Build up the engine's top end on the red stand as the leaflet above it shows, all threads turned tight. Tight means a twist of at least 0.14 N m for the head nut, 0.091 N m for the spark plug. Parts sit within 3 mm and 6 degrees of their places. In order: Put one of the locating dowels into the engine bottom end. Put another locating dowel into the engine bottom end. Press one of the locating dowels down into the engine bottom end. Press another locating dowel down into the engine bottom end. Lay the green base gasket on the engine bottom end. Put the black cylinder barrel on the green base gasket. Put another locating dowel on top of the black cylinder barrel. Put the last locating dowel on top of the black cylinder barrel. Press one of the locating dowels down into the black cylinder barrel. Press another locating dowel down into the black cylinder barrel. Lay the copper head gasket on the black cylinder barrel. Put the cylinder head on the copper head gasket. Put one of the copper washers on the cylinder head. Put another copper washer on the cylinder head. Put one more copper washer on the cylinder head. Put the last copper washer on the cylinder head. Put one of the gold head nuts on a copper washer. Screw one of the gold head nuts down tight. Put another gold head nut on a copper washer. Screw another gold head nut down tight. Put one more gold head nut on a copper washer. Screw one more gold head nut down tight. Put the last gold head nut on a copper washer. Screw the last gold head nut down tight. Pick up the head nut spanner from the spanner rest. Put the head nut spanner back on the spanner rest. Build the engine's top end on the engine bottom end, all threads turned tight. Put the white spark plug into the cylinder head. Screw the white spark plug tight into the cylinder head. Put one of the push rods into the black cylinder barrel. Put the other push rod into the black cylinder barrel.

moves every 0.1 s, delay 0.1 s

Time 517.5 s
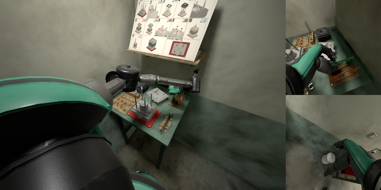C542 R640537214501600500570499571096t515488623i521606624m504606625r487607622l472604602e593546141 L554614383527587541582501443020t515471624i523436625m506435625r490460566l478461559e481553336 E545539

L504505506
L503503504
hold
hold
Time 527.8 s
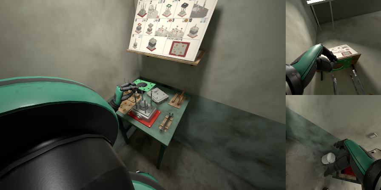C542 R640537214501600500570499571096t515488623i521606624m504606625r487607622l472604602e593546142 L487579351589492545511599496000t515459623i524450625m506449625r490457556l478458551e441604250 E545539

L501518496e488498507
L501512499501501500500e491498505
Le494499503
hold
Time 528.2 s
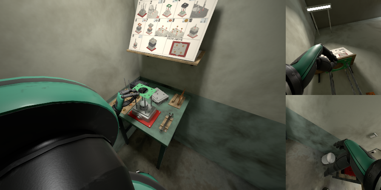C542 R640537214501600500570499571096t515488623i521606624m504606625r487607622l472604602e593546141 L487586348590488541512599503000t515459623i524450625m506449625r490457556l478458551e436603252 E545539

L500500500
hold
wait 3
L500501500
L499502500501500499500e496499503
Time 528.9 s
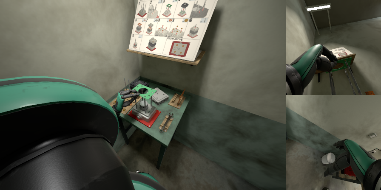C542 R640537214501600500570499571096t515488623i521606624m504606625r487607622l472604602e593546141 L487587348590489541511599503000t515459623i524450625m506449625r490457556l478458551e436603252 E545539

L499504500e493498505
L499505500501500499500e493498505
L500506500e494499504
L500505500e494498504
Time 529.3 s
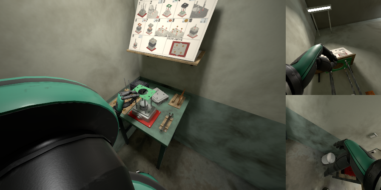C542 R640537214501600500570499571096t515488623i521606624m504606625r487607622l472604602e593546141 L487589348590487541513599504000t515459623i524450625m506449625r490457556l478458551e434603253 E545539

L500505500e493498504
L500504500e493497504
L500504500e493498504
L500502500e493498504
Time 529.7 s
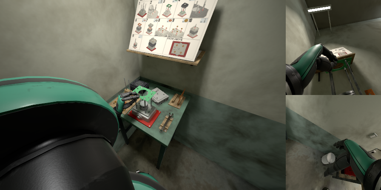C542 R640537214501600500570499571096t515488623i521606624m504606625r487607622l472604602e593546142 L487591348590487541513599504000t515459623i524450625m506449625r490457556l478458551e431602255 E545539

Le496499503
hold
Lt507461475i493523488
hold
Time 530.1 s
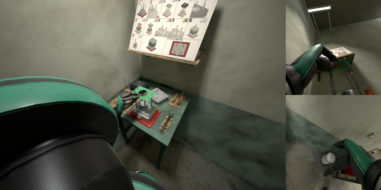C542 R640537214501600500570499571096t515488623i521606624m504606625r487607622l472604602e593546141 L487591348590487541513599504000t515459623i524450625m506449625r490457556l478458551e429601255 E545539

hold
L500504500e498499503
L500510500e496499505
L500517500e493498508
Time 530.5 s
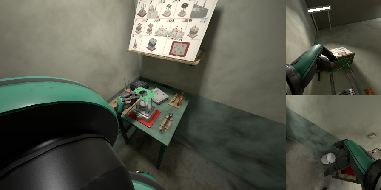C542 R640537214501600500570499571096t515488623i521606624m504606625r487607622l472604602e593546142 L487592348590487541513599504000t515459623i524450626m506449625r490457556l478458551e429601256 E545539

L500522500e492498511
L500525500e494498513
L500525500e499501512
L500525500
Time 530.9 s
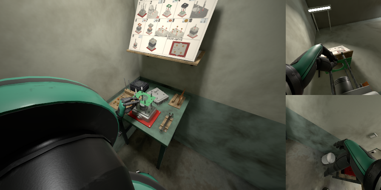C542 R640537214501600500570499571096t515488623i521606624m504606625r487607622l472604602e593546141 L487602348590487541513599504000t515459623i524450626m506449625r490457556l478458551e426600260 E545539

L500525500500500500500
L500521500
L500517500
L500513500500500501500
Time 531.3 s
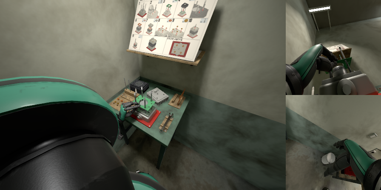C542 R640537214501600500570499571096t515488623i521606624m504606625r487607622l472604602e593546141 L487611348590486541513599504000t515459623i524450626m506449625r490457556l478458551e428602263 E545539

L500510500500500502500
L500508500501500505500
L500506501501500508500
L500505500501500510500
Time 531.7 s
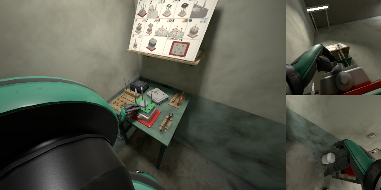C542 R640537214501600500570499571096t515488623i521606624m504606625r487607622l472604602e593546141 L487615348591490541508600505000t515459623i524450626m506449625r490457556l478458551e429602265 E545539

L500504500501499510500
L501504499501499509500
L501502499501500506500t504469484i494518491m498517490
L501501499501500503500t501489496i498507498m499506497
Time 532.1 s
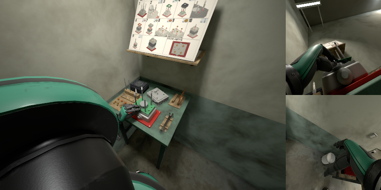C542 R640537214501600500570499571096t515488623i521606624m504606625r487607622l472604602e593546142 L487617348591501542495600506000t515459623i524449626m506450625r490457556l478458551e425600264 E545539

Lt500501500i499500500m500499500
Li499499500m500499500
Lt500500499i500497500m500498500
Lt500500499i500495500m500498499
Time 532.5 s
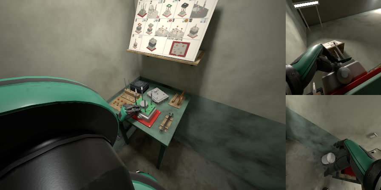C542 R640537214501600500570499571096t515488623i521606624m504606625r487607622l472604602e593546141 L487618348591503542494600507000t515463624i524450626m506448625r490457556l478458551e425600264 E545539

Lt501504500i501491500m500493500r500501501l500501501
Lt501507500i500490498m500492500r500500503
Lt500508501i500489498r500501505l501502505
Lt500509502i500495500r500503505l501501504
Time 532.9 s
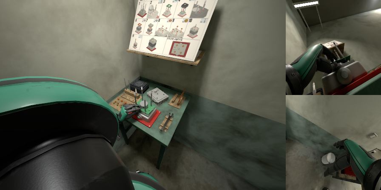C542 R640537214501600500570499571096t515488623i521606624m504606625r487607622l472604602e593546142 L488617348591502542494600507007t515464622i523442625m506441625r490457558l478459552e425600264 E545539

Lt500510502r500502505l501502504
Lt500510503i500502501r500501504l501501503
L499502499t500511502r500500502
L497502497t500512503i500501500r500500502l500500502
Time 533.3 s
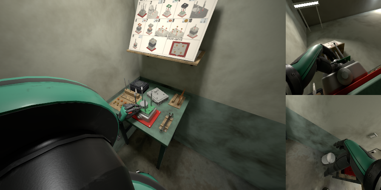C542 R640537214501600500570499571096t515488623i521606624m504606625r487607622l472604602e593546142 L487617348591502542494600507011t515465623i524439626m506439625r490460564l479462557e425600264 E545539

L496502495r500500502
L494501491t499512502
L492500488l500499501
L489498486
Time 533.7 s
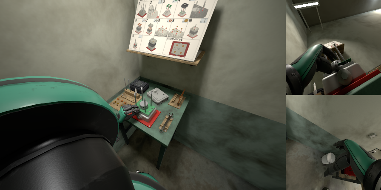C542 R640537214501600500570499571096t515488623i521606624m504606625r487607622l472604602e593546142 L485617345591503542494600507018t515472625i524439626m506439625r490460566l478462559e423599262 E545539

L489497485t500501501
L491497487t500492500
L494497491t500490499
hold
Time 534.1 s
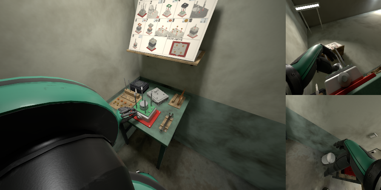C542 R640537214501600500570499571096t515488623i521606624m504606625r487607622l472604602e593546142 L482616339591503542494600507018t515473626i524439626m506439625r490460566l478461560e421597257 E545539

Lt500496499
hold
L500500500
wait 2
L500494496
